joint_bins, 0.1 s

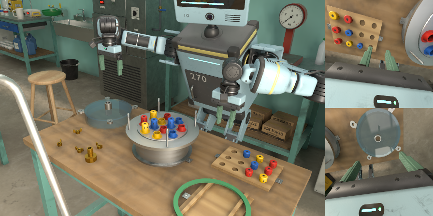R joints 132 63 -81 109 -75 109 -131, 444 -338 1096, 0 0 -100, 0 -100 0, 110. L joints 122 58 -83 120 -81 98 -117, 429 260 1014, 0 -1 -100, 1 -100 1, 37. Torso joints 413. Base. Camera 1315 649 1522, -71 -55 -43, -62 79 1

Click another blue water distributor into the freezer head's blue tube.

128 128 128 128 128 128 128 255 122 142 126 136 122 123 122 87 128 128 128 128
